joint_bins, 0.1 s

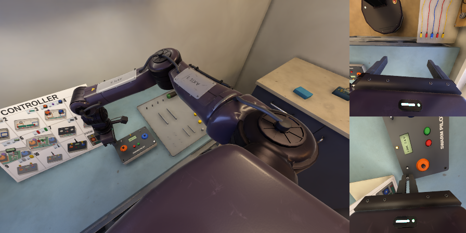R joints 87 17 -108 73 -71 2 79, 535 -78 49, 0 0 -100, -93 37 0, 7. L joints 150 68 -139 136 -81 19 137, 338 280 232, 0 0 -100, 24 97 0, 110. Torso joints 766. Base. Head -46 52. Camera 108 -53 650, 43 -45 -78, -72 -70 0

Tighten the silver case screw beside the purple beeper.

128 129 130 128 126 128 172 0 129 128 129 128 127 130 128 255 126 128 128 128 128 128
